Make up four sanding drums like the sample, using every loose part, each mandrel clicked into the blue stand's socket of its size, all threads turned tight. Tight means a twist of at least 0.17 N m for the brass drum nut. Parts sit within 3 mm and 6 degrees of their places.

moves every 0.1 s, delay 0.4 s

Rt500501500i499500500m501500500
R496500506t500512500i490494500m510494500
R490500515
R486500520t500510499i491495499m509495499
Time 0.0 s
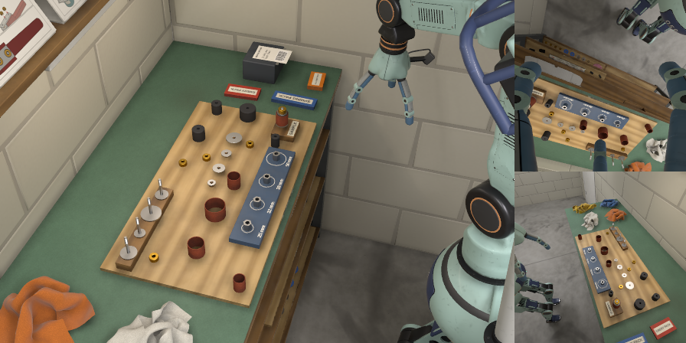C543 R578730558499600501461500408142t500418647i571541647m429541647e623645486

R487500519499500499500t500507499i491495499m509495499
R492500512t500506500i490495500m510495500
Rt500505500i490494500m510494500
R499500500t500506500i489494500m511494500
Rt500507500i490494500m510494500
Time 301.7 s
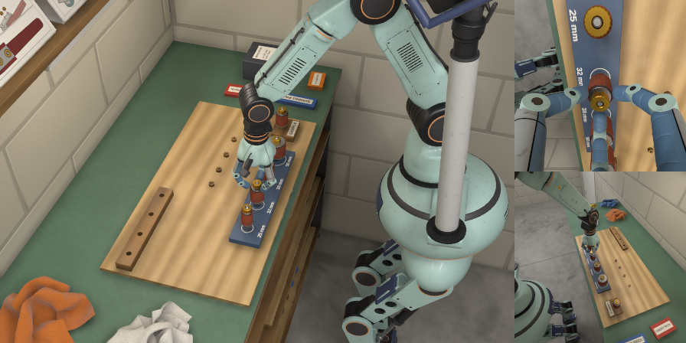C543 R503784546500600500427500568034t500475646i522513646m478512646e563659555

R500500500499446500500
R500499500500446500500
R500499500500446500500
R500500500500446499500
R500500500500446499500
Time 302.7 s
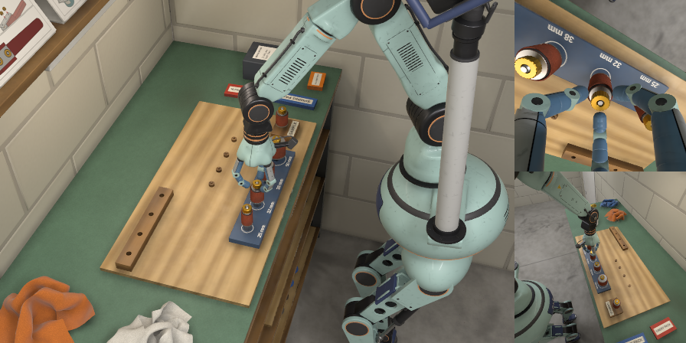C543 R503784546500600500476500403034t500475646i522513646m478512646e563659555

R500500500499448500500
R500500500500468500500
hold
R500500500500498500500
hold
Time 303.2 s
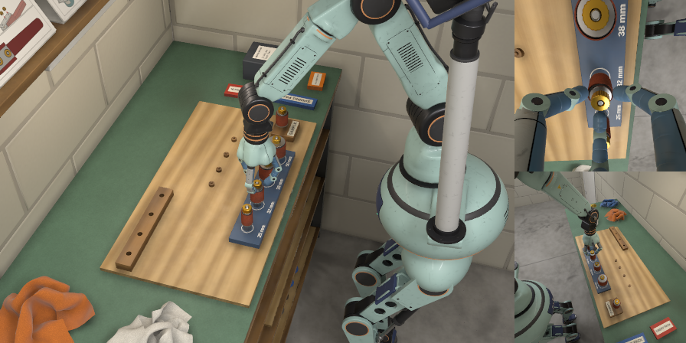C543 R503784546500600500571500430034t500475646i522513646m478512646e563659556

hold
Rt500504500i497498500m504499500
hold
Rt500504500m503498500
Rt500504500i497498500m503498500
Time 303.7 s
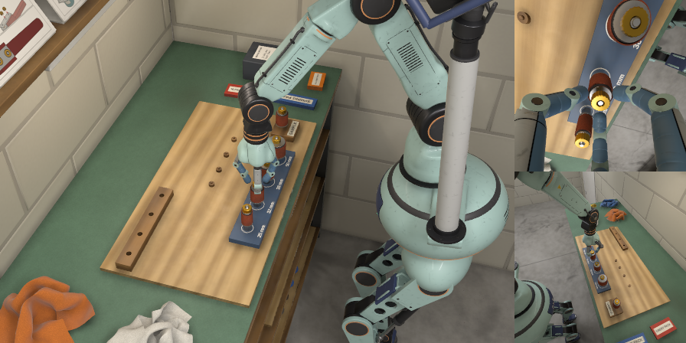C543 R503784546500600500588500453034t500475646i522513646m478512646e563659555

Rt500504500i497498500m503498500
Ri497498500
hold
Rt500506497i492496496m508495496
Rt500512494i486492492m515491492
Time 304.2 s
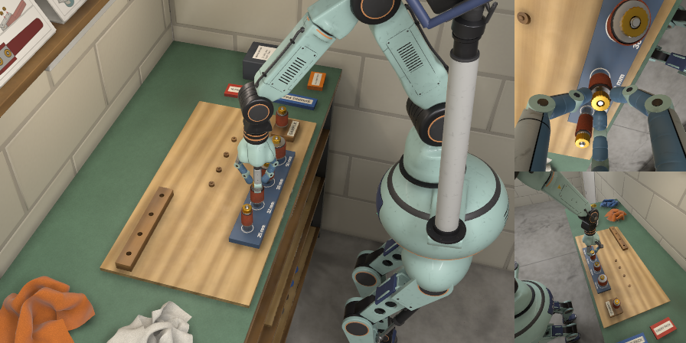C543 R503784546500600500588500453024t500481646i518511646m482510646e563659556

Rt500513494i484491491m516491491
R500499500500504500500t500512494
R500499500500523500500t500512494m516491491
R500500500501544500500
R500500500501553500500i484491491
R500499500500555500500
R500499500500556501500
R500499500501555500500
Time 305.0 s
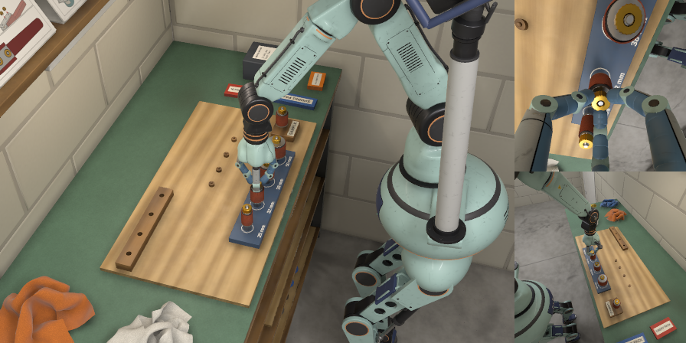C543 R503784546500600500580500441018t500483646i516509645m485509646e563659556

R500499500501554500500
R500500500500555500500
R500499500500555500500
R500499500501555500500i484492491m514490491
R500500499501554500500
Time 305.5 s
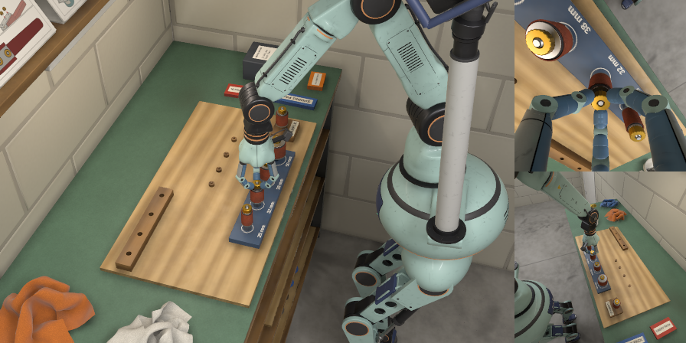C543 R503784546500600500491500400018t500483646i516508645m486509645e563659555

R500499500500554500500
R500499500500555501500
R500500500501556501500
R500499500500554500500
R500499500500555500500
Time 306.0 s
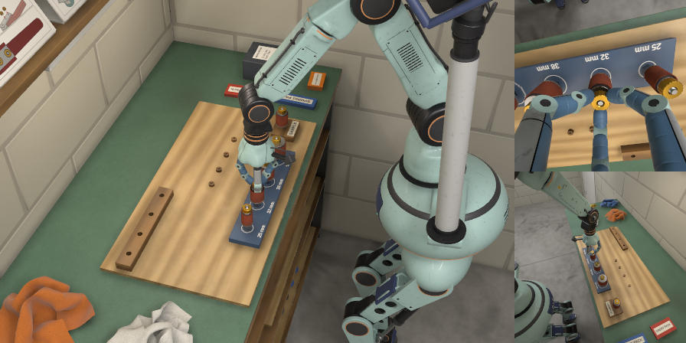C543 R503784546500600501410500457018t500483646i516508645m485508645e563659555

R500499500500555500500
R500499500501556500500
R499499500501556500500
R499499500501555501500
R500499500500554501500
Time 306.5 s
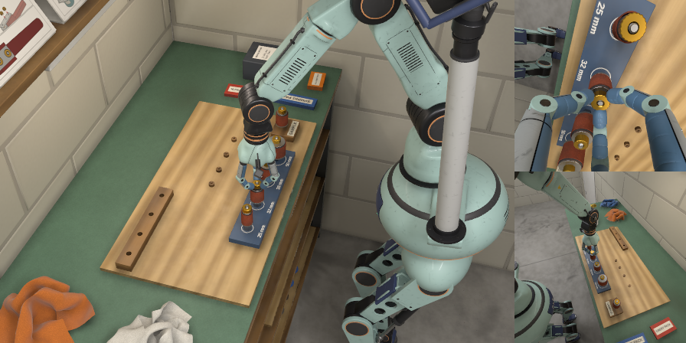C543 R503784546500600500416500555018t500483646i516508645m485508645e563659555

R500499500500555500500
R500500500501554500500
R500500500501555500500
R500499500501556500500
R500499500501551500500
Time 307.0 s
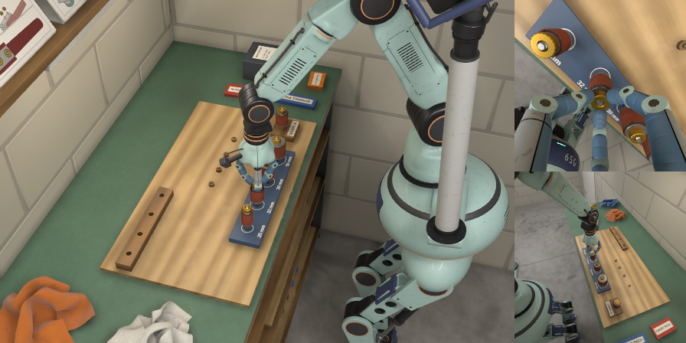C543 R503784546500600500506500600018t500483646i515508645m485508645e563659555

R500499500500531500500
R500499500500512500500
hold
hold
hold
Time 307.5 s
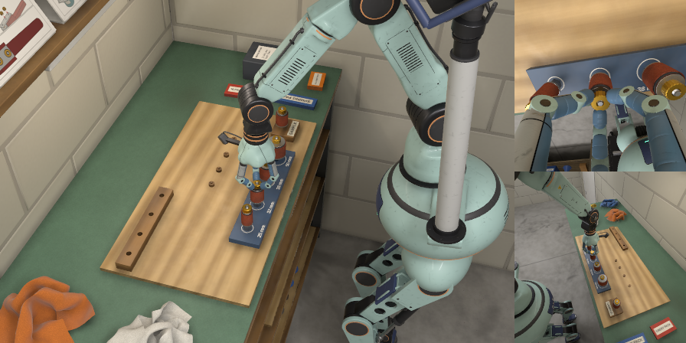C543 R503784546501600500588500548018t500483646i515508645m485508645e562659555

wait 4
Rt500507497i492496496m508495496
Rt500499500i499500500m501500500
Rt500498500i502501500m498501500
R500499500t500496500i503502500m497502500
Rt500496500i503502500m496502500
hold
Rt500497500i502501500m497502500
Ri502501500
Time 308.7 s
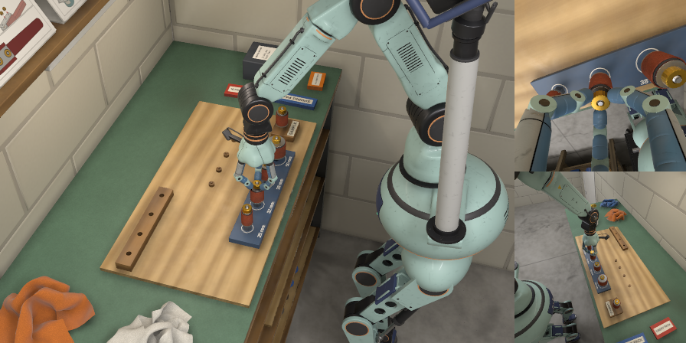C543 R503784546500600500592500539022t500481646i517509646m484509646e563659555

R500500501500487500500t500498501i502501501
R500500500500465500500m499501501
R500500500499451500500i501501501
R500500500499447500500
R500500500499445500500
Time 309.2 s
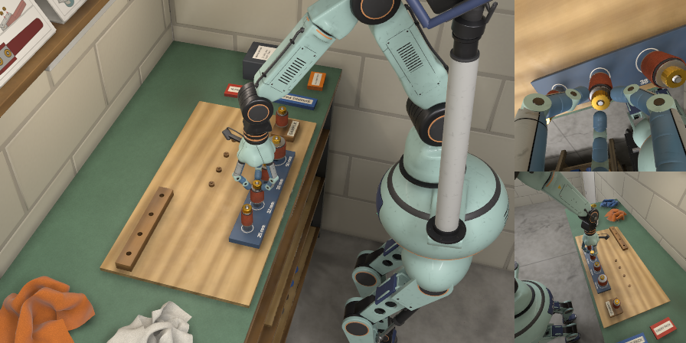C543 R503784546501600500592500539031t500476646i520511646m479512646e563659555

R500500500500446500500
R500500500500445500500
R500500500499445500500
R500500500499445500500
R500500500500445500500
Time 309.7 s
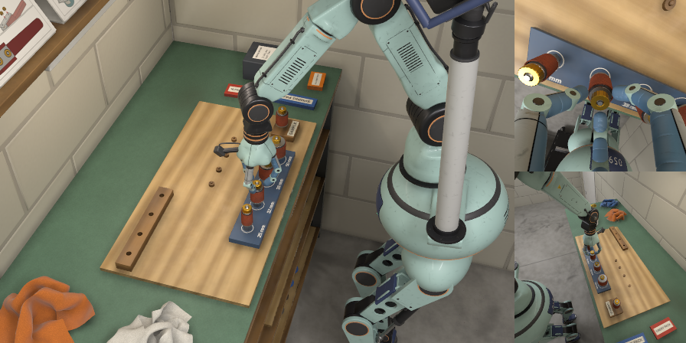C543 R503784546500600500532500595034t500475647i522513647m478513647e563659555

R500500500500445499500
R500500500499446499500
R500500500499446500500
R500500500500446500500
R500500500500446500500
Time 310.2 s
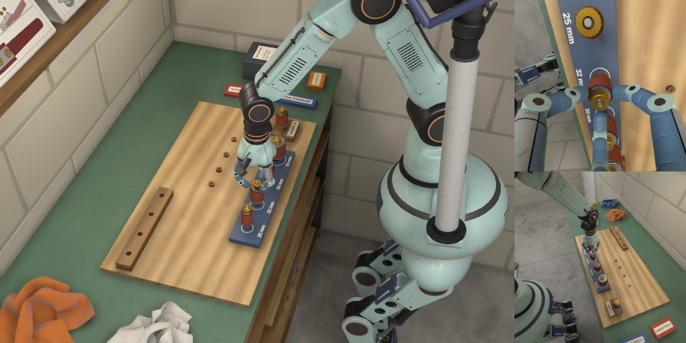C543 R503784546500600500434499575034t500475647i522513647m478513647e563659555

R500500500499445500500
R500500500500446499500
R500500500500445500500
R500500500499445500500
R500500500500446500500
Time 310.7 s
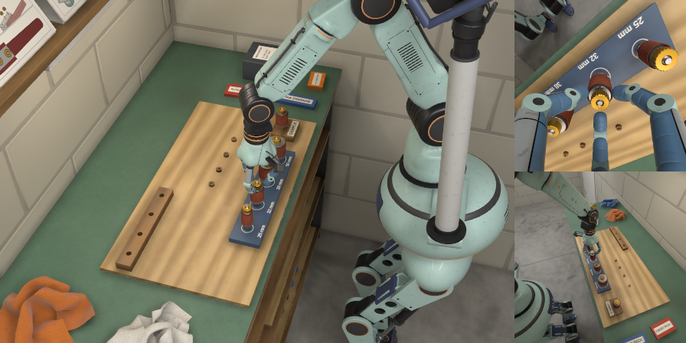C543 R503784546500600500402500480034t500475647i522513647m478513647e563659555

R500500500500446500500
R500500500500446499500
R500500500500445500500
R500500500499445500500
R500500500499445500500
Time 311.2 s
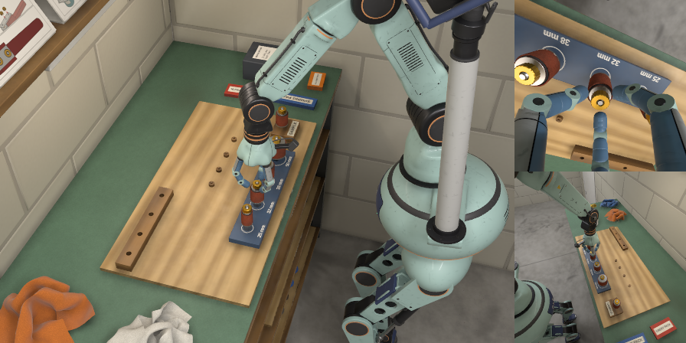C543 R503784546499600500466500406034t500475647i522513647m478513647e563659555

R500500500500445500500
R500500500500458500500
R500500500500480500500
hold
hold
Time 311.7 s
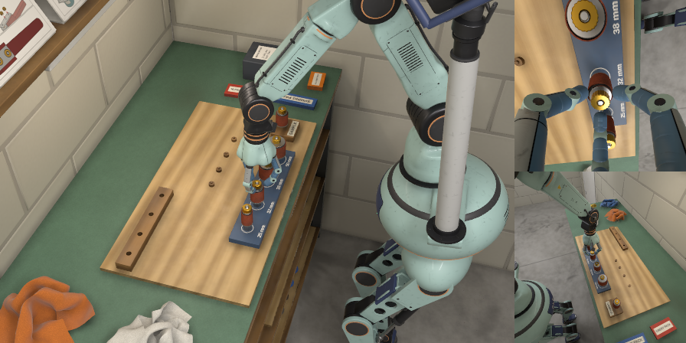C543 R503784546500600499564500423034t500475647i522513647m478513647e563659556

hold
hold
hold
R500501500
hold
hold
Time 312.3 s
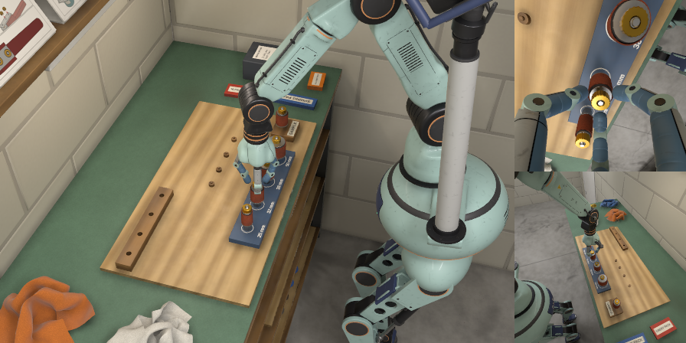C543 R503784546500600500588500453034t500475647i522513647m478513647e563659555

hold
Rt500506500i495497500m505497500
hold
Rt500506500i495497500m505497500
Rt500503499i497498499m503498499
Rt500507497i491495496m509495496
Rt500509496i489494495m511494495
R500500500500513500500i490494495m511494495
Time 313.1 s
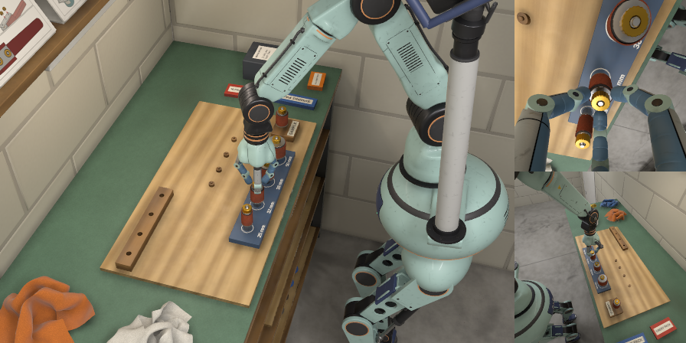C543 R503784546500600500588500453026t500479647i519511647m481511647e563659555

R500499500500535500500i490494495
R500499500500549500500m509494495
R500500500501554500500i490496495m508494495
R500500500501555500500
R500499500500555500500t500507497m507494496
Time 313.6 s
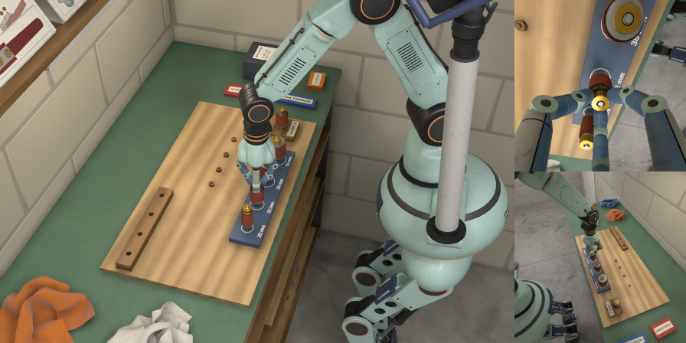C543 R503784546500600500580500440019t500483646i516509646m485509646e563659555

R500499500500555500500t500508497m508493496
R500499500501555500500t500508496i489495495m509493495
R500499499501555500500
R500500499500556500500i490495495
R500500500500555501500m509494495
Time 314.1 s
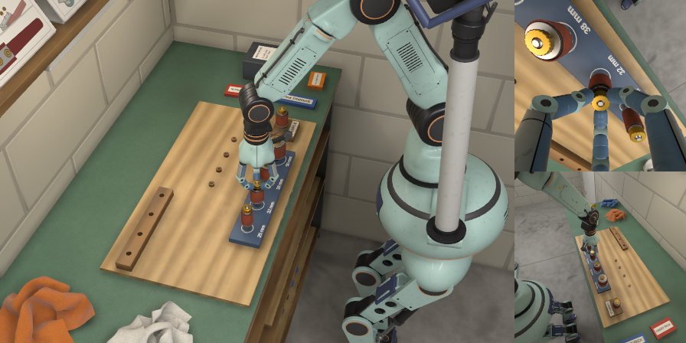C543 R503784546500600500491500400019t500483646i516509646m485509646e563659555

R500499500501554500500
R500499500500555500500t500510496i488495495m511493495
R500500500500556500500i488495494m511492494
R500499500501554500500
R499499500501556500500
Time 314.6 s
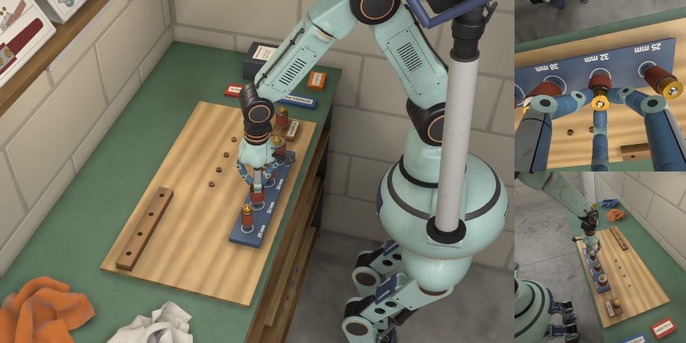C543 R503784546500600500410500456019t500482646i516508646m485509646e563659555

R499500500500555501500t500509496i490495495m510493495
R500499500500554501500t500508496m509494495
R500499500501556500500i492496496
R500500500501555500500m508494495
R500499500501555500500
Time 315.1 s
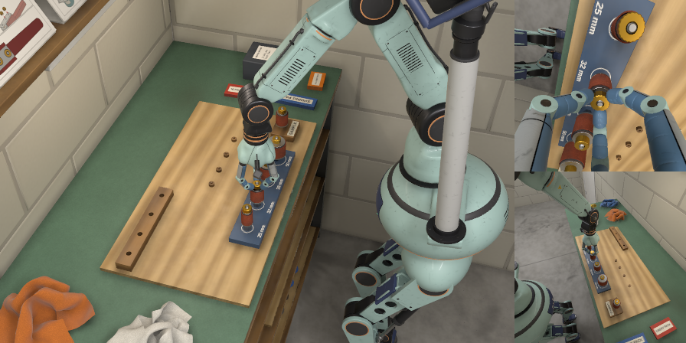C543 R503784546500600500417500556019t500482646i515508646m485508646e562659555

R500499500500554500500i491496496m510493495
R500500500500554501500t500510496i489495495m511492494
R500499500501556501500
R500499500501554500500
R500500500500554500500
